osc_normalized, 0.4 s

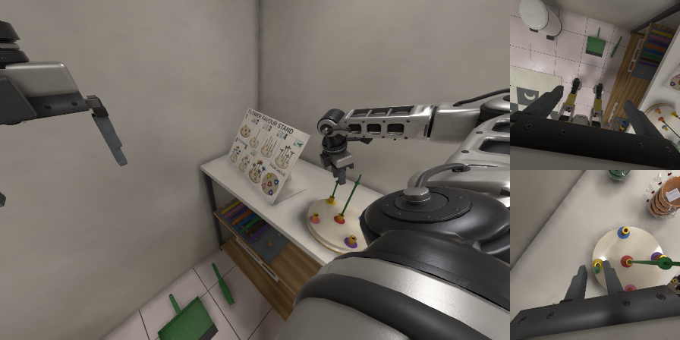R 226 -595 147, -24 -29 -93, -77 64 0, 30. L 404 -14 373, 0 0 -100, 0 -100 0, 110. Base. Head -45 35. Camera 102 -62 503, 58 -58 -57, -71 -71 0

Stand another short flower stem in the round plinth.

[-0.086, -0.085, 0.276, -0.002, -0.002, 0.014, 0.46, 0.000, 0.000, 0.000, 0.000, 0.000, 0.000, -1.00, 0.000, 0.000, 0.000, 0.000, 0.000]
